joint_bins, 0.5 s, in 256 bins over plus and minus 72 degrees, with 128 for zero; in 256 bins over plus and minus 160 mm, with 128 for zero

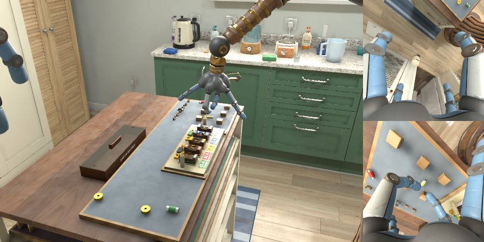R joints 64 85 -130 101 70 -48 -46, 597 -430 56, 10 1 -99, -5 100 1, 24, tips 0 -22 163, 144 0 159, 0 22 163, -147 0 157. L joints -19 101 81 112 -104 -94 -5, 522 552 511, 0 0 -100, 0 -100 0, 195, tips 0 110 179, 110 0 179, 0 -110 179, -110 0 179. Torso joints 567. Base. Camera 92 719 664, 44 -77 -46, -87 -48 -2

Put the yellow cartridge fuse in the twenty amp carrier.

129 126 127 127 126 131 109 31 128 128 128 128 128 128 128 128 128 128 128 128 128 128 128 128 128 128 128 255 128 128 128 128 128 128 128 128 128 128 128 128 128 128 128 128
